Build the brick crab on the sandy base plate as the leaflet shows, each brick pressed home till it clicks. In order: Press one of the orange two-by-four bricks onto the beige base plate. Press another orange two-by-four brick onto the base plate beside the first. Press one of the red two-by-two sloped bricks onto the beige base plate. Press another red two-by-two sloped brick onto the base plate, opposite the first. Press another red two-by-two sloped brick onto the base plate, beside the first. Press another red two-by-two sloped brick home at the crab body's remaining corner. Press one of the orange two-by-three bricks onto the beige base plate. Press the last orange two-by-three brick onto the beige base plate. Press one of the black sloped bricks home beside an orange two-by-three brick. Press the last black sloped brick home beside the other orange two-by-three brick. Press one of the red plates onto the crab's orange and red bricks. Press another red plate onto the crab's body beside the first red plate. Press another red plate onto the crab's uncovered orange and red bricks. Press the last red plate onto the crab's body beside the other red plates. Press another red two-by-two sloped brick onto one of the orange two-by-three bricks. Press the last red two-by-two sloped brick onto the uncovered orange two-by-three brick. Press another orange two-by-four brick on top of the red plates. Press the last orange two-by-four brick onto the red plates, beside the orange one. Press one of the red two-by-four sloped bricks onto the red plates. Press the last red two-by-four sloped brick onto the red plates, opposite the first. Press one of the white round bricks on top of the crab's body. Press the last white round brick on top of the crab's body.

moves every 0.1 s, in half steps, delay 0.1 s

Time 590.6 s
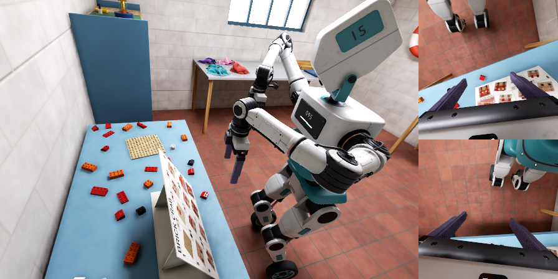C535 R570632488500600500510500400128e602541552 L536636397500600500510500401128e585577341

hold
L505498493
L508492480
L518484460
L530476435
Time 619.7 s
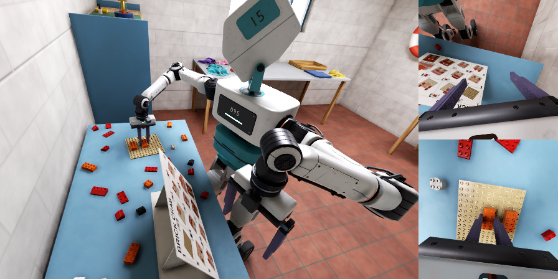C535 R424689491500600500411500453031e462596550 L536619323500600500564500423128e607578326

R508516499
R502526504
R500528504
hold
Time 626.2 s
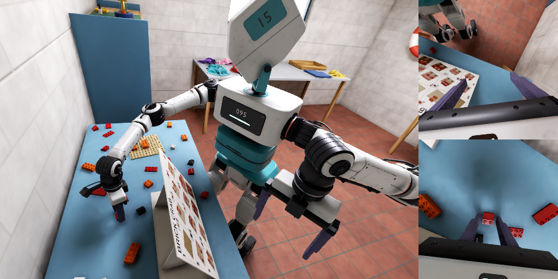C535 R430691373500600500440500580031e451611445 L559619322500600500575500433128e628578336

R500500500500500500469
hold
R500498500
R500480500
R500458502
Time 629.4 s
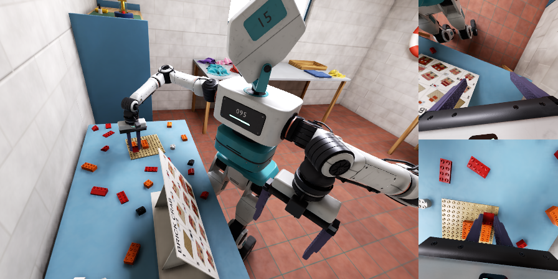C535 R418683469500600500411500454031e449597533 L559619322500600500575500433128e628578336

R502534498
R502518498
R498506502
R494504506
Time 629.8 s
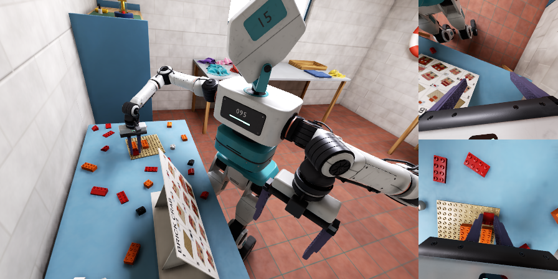C535 R418689468500600500411500455031e449597533 L559619323500600500575500433128e628578336

R492504504500500500500
R496500500
R504502496
R510506495
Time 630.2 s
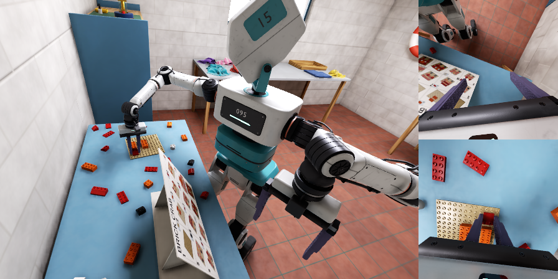C535 R417689469500600500411500455031e449597533 L559619323500600500575500433128e628578336

R508514496
R502520502
R500518502
hold
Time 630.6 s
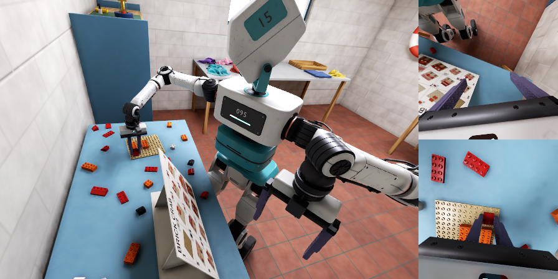C535 R418690468499600500411499454031e449598532 L559619322500600500575500433128e628578336

hold
R500508502500500500505
R500502500500500500512
R500500500
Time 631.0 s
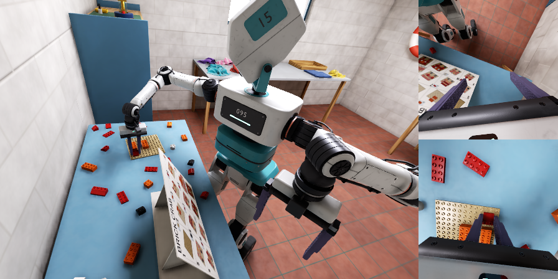C535 R418690468500600500411500454031e449598532 L559619322500600500575500433128e628578336

hold
hold
R502496500
R500480500
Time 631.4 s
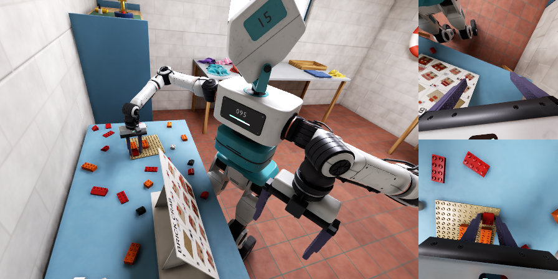C535 R418689468500600500411500454043e449598532 L559619322500600500575500433128e628578336

R494462502500498500518
R468456504500488500500
R437458509500474500500
R415472511500452498500
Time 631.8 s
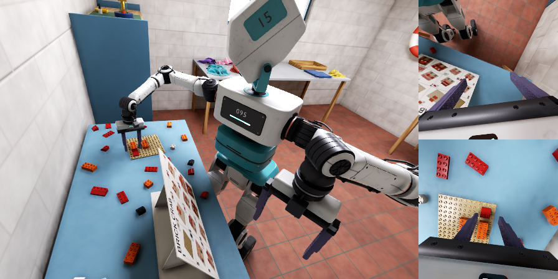C535 R411680469499600500416499446061e449597532 L559619322500600500575500433128e628578336

R403484513500436500500
R399492513500428500500e472508454
R399496513500428502500e471508446
R403502513502438502500e473510440
